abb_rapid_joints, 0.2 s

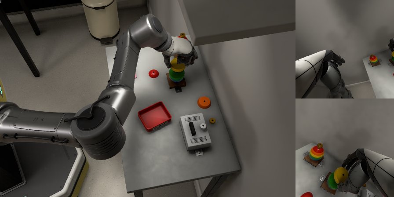R joints 99 67 -93 108 67 -71 85, 724 -267 117, 1 0 -100, 95 -30 1, 47, tips 13 18 134, 26 81 135, 7 81 135, -11 45 64. L joints 107 40 -62 92 77 -97 74, 675 4 312, 0 0 -100, -100 0 0, 104, tips 9 10 133, 25 -112 135, 7 -113 135, -11 -113 131. Torso joints 565. Base. Camera 338 -782 969, 23 45 -87, 88 -47 -1
T_ROB_R: MoveAbsJ [98.8,67.4,-92.8,107.8,67.0,-70.6,85.4], vmax, fine, tool0;
T_ROB_R: g_MoveTo 46.9;
T_ROB_R: Set_thumb [13.2,17.9,134.2];
T_ROB_R: Set_index [26.1,80.8,135.0];
T_ROB_R: Set_middle [6.9,81.0,135.3];
T_ROB_R: Set_ring [-10.9,44.7,63.8];
T_ROB_L: MoveAbsJ [107.2,39.6,-62.0,92.5,76.6,-97.2,73.8], vmax, fine, tool0;
T_ROB_L: g_MoveTo 103.7;
T_ROB_L: Set_thumb [8.8,9.9,133.1];
T_ROB_L: Set_index [24.9,-112.4,134.9];
T_ROB_L: Set_middle [6.5,-112.6,135.3];
T_ROB_L: Set_ring [-11.3,-113.2,131.3];
Set_torso [564.6];
Set_base [0.0,0.0,0.0];

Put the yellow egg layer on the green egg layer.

T_ROB_R: MoveAbsJ [97.2,67.1,-93.1,108.1,65.2,-69.7,86.5], vmax, fine, tool0;
T_ROB_R: g_MoveTo 32.4;
T_ROB_R: Set_thumb [13.2,23.8,133.7];
T_ROB_R: Set_index [25.7,78.0,134.6];
T_ROB_R: Set_middle [6.7,78.8,134.4];
T_ROB_R: Set_ring [-10.8,44.8,63.7];
Set_base [0.0,-0.1,0.0];
